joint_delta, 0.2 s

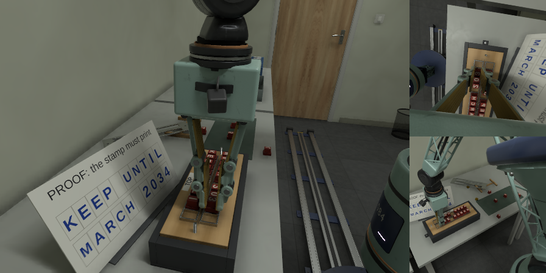R joints -24 25 125 1 30 -66, 572 247 110, 0 1 -100, 100 0 0, 18. Torso joints 37. Base. Camera 512 624 413, 18 -88 -43, -98 -21 3

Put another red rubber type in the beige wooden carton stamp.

R500504502501493499491 B500500500
